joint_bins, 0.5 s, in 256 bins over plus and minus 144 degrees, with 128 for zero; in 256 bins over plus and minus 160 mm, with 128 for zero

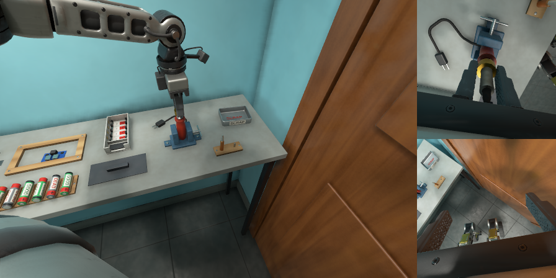R joints 11 140 56 104 -38 98 -129, 253 -190 554, 50 0 -87, 0 -100 0, 110. L joints 112 51 -124 90 -76 73 167, 484 305 134, 1 0 -100, -72 -69 0, 26. Torso joints 421. Base. Head 25 46. Camera 113 35 475, 63 30 -72, 43 -90 0

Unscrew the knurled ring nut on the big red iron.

128 128 128 128 128 128 128 255 128 128 128 128 128 128 128 102 128 128 128 128 128 128
